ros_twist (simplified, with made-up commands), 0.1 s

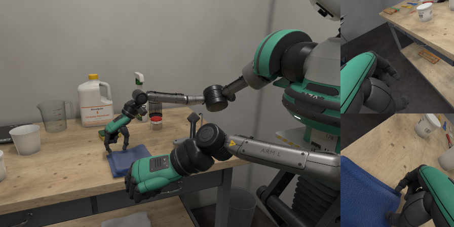R 576 -400 47, 1 1 -100, 100 8 1, 25, tips 15 19 124, 15 75 125, 6 44 74, -10 40 65, -21 39 60. L 551 -15 126, 14 -35 -92, -96 17 -21, 20, tips 15 -22 124, 15 -71 126, 6 -44 74, -10 -40 66, -22 -39 60. Camera 624 416 469, -30 -90 -33, -95 31 -1

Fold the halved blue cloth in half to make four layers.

right_twist: {linear: {x: -0.012, y: -0.001, z: 0.082}, angular: {x: 0.00, y: 0.00, z: 0.00}}
right_gripper: {position: 0.025}
right_thumb: {thumb_x: 0.000, thumb_y: 0.000, thumb_z: 0.000}
right_index: {index_x: 0.000, index_y: 0.000, index_z: 0.000}
right_middle: {middle_x: 0.000, middle_y: 0.000, middle_z: 0.000}
right_ring: {ring_x: 0.000, ring_y: 0.000, ring_z: 0.000}
right_little: {little_x: 0.000, little_y: 0.000, little_z: 0.000}
left_twist: {linear: {x: 0.000, y: 0.000, z: 0.000}, angular: {x: 0.00, y: 0.00, z: 0.00}}
left_gripper: {position: 0.020}
left_thumb: {thumb_x: 0.000, thumb_y: 0.000, thumb_z: 0.000}
left_index: {index_x: 0.000, index_y: 0.000, index_z: 0.000}
left_middle: {middle_x: 0.000, middle_y: 0.000, middle_z: 0.000}
left_ring: {ring_x: 0.000, ring_y: 0.000, ring_z: 0.000}
left_little: {little_x: 0.000, little_y: 0.000, little_z: 0.000}
